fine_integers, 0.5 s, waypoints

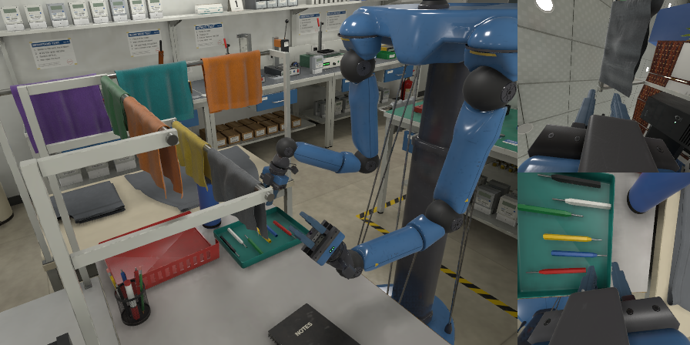R 379 -359 101, 33 -18 -93, 17 -95 24, 30. L 593 109 331, 63 -13 76, 77 -4 -64, 31. Base. Camera 1057 674 834, -48 -76 -45, -83 56 -5
37911,-35903,10116,28732,3126,4620,2971,59272,10936,33128,-4577,6370,-15804,3108,0,0,0

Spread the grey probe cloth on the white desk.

43977,-29471,16206,24391,8652,8877,2971,59261,10956,33161,-4577,6372,-15804,3109,-3,-2,0
